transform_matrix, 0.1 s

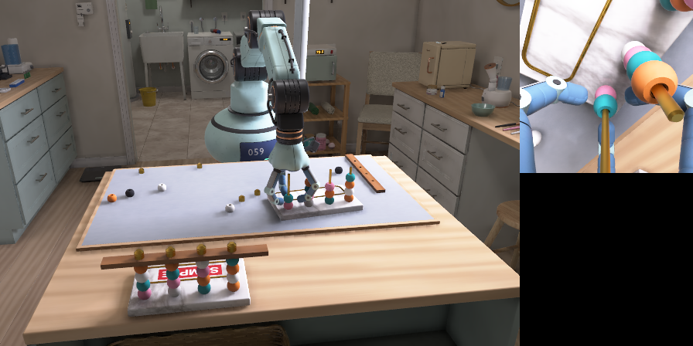R 661 -103 47, 1 0 -100, 100 -6 1, 40, tips 0 -28 133, 24 14 133, -24 14 133. Base. Camera 1562 -448 516, -88 27 -38, 30 95 -1
matrix: 0.060 0.998 0.007 0.661 0.998 -0.060 -0.001 -0.103 -0.001 0.007 -1.000 0.047; gripper: 0.040; thumb: 0.000 -0.028 0.133; index: 0.024 0.014 0.133; middle: -0.024 0.014 0.133
base: 0.000 0.000 0.000

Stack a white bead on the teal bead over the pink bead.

matrix: 0.060 0.998 0.007 0.661 0.998 -0.060 -0.001 -0.103 -0.001 0.007 -1.000 0.071; gripper: 0.041; thumb: 0.000 -0.029 0.133; index: 0.025 0.014 0.133; middle: -0.025 0.014 0.133
